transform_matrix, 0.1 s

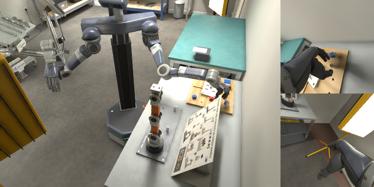R 348 -437 259, 0 0 -100, 100 0 0, 96, tips 15 -12 123, 21 106 124, 4 106 125, -13 107 122, -28 104 102. L 534 591 99, 0 0 -100, 21 -98 0, 36, tips 14 -21 124, 24 -72 125, 6 -72 125, -10 -40 66, -21 -39 59. Base. Camera 1328 -74 972, -73 11 -67, 18 98 -3
right matrix: 0.000 1.000 -0.002 0.348 1.000 0.000 0.001 -0.437 0.001 -0.002 -1.000 0.259; gripper: 0.096; thumb: 0.015 -0.012 0.123; index: 0.021 0.106 0.124; middle: 0.004 0.106 0.125; ring: -0.013 0.107 0.122; little: -0.028 0.104 0.102
left matrix: 0.978 0.207 0.000 0.534 0.207 -0.978 -0.002 0.591 -0.001 0.002 -1.000 0.099; gripper: 0.036; thumb: 0.014 -0.021 0.124; index: 0.024 -0.072 0.125; middle: 0.006 -0.072 0.125; ring: -0.010 -0.040 0.066; little: -0.021 -0.039 0.059
base: 0.000 0.000 0.000

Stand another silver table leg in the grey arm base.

right matrix: 0.000 1.000 -0.001 0.348 1.000 0.000 0.001 -0.437 0.001 -0.001 -1.000 0.259
left matrix: 0.979 0.205 0.003 0.534 0.205 -0.979 0.001 0.592 0.003 0.000 -1.000 0.096
